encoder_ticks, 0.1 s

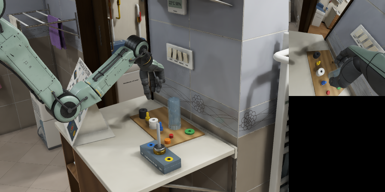R joints -5 20 100 15 -87 -29, 666 119 195, 4 -6 -100, 80 59 0, 55, tips 20 18 149, 30 92 150, 8 92 150, -13 48 79. Torso joints 788. Base. Camera 6 -1056 753, 43 81 -39, 87 -49 -7
1990,2281,3188,2221,1062,1718,55,20,18,149,30,92,150,8,92,150,-13,48,79,788,0,0,2048

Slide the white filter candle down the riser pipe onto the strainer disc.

1957,2269,3126,2197,1154,1699,51,20,20,149,30,91,150,8,91,150,-13,48,79,788,0,0,2048
